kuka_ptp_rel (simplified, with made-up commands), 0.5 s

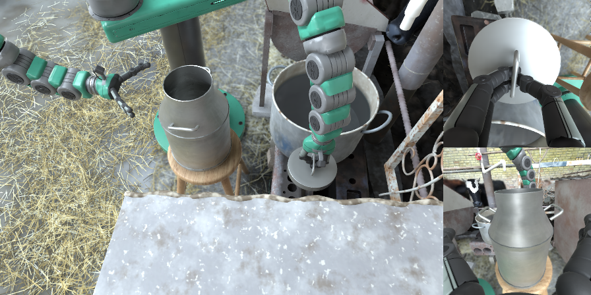R joints 58 25 19 33 29 20 -96, 365 -236 760, 52 85 0, 85 -52 0, 126, tips 0 -102 126, 12 102 129, -12 102 129. L joints -3 27 0 13 0 15 61, 737 181 548, -1 0 -100, -52 -85 1, 0, tips 0 0 142, 12 -2 144, -12 -2 144. Camera 1099 -249 1435, -52 17 -84, 41 91 -7

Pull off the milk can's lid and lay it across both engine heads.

L: PTP_REL {A1 0.57, A2 5.23, A3 0.51, A4 -3.34, A5 0.51, A6 -0.77, A7 -1.96}
